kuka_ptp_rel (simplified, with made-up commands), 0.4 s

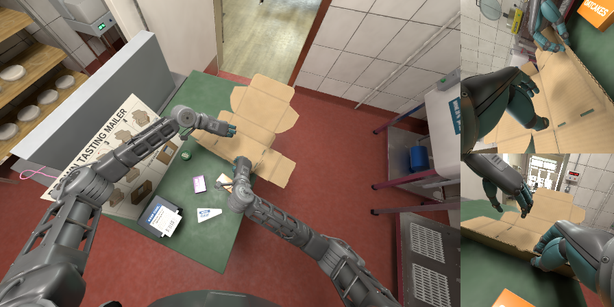R joints 15 21 -62 113 -29 -78 96, 465 2 905, 40 27 -88, 87 -40 27, 0, tips 15 40 124, 21 53 125, 4 55 125, -13 55 122. L joints 51 35 -62 85 90 -50 -88, 604 65 955, 50 -19 -84, 30 95 -4, 57, tips 15 -12 124, 21 -85 126, 4 -84 126, -12 -83 122. Torso joints 426. Base. Head 5 66. Camera 219 5 1567, 41 3 -91, 8 -100 0

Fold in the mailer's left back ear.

R: PTP_REL {A1 0.07, A2 -0.07, A3 0.01, A4 -0.01, A5 0.04, A6 -0.05, A7 -0.05}
R: SET_thumb({thumb_x 0.5, thumb_y 3.1, thumb_z -2.2})
R: SET_index({index_x -0.1, index_y -2.2, index_z -1.5})
R: SET_middle({middle_x 0.0, middle_y -1.2, middle_z -1.0})
L: PTP_REL {A1 1.41, A2 0.66, A3 -0.84, A4 -0.15, A5 1.46, A6 -0.11, A7 -0.25}
L: GRIP(40.5)
L: SET_thumb({thumb_x 0.0, thumb_y -3.7, thumb_z -0.4})
L: SET_index({index_x 0.0, index_y 7.3, index_z -0.4})
L: SET_middle({middle_x 0.0, middle_y 5.5, middle_z -0.4})
L: SET_ring({ring_x 0.0, ring_y 3.5, ring_z 0.0})
